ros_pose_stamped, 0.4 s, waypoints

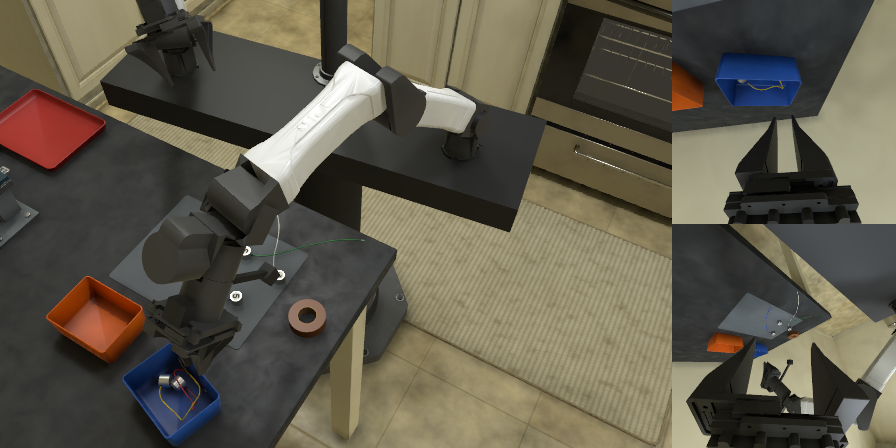R 213 -153 204, 37 51 -78, -56 79 26, 75. L 640 99 113, 66 -12 -74, 19 98 2, 20. Camera 894 413 876, -56 -25 -79, -40 92 0
right_pose: {position: {x: 0.2134, y: -0.1525, z: 0.2045}, orientation: {x: -0.245, y: 0.910, z: 0.211, w: 0.259}}
right_gripper: {position: 0.0750}
left_pose: {position: {x: 0.6399, y: 0.0992, z: 0.1128}, orientation: {x: 0.091, y: 0.928, z: -0.027, w: 0.360}}
left_gripper: {position: 0.0201}

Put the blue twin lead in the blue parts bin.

right_pose: {position: {x: 0.2133, y: -0.1525, z: 0.2044}, orientation: {x: -0.246, y: 0.910, z: 0.211, w: 0.259}}
left_pose: {position: {x: 0.5214, y: 0.0382, z: 0.0713}, orientation: {x: -0.099, y: 0.955, z: 0.016, w: 0.278}}
left_gripper: {position: 0.0200}
